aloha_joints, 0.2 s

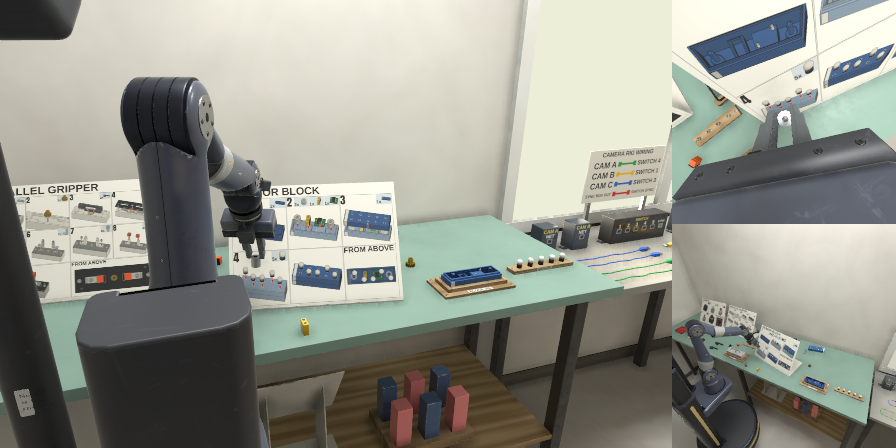R joints 22 11 102 1 42 -1, 464 -157 147, 40 -15 -91, -36 -93 -1, 19. Torso joints 428. Base. Camera -549 -29 586, 89 -28 -35, -31 -95 -1
[0.376, 0.192, 1.773, 0.015, 0.737, -0.012, 0.18, 0.428, 0.000, 0.000, 0.000]

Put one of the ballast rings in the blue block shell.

[0.521, 0.199, 1.760, 0.072, 0.746, -0.158, 0.00, 0.428, 0.000, 0.000, 0.000]
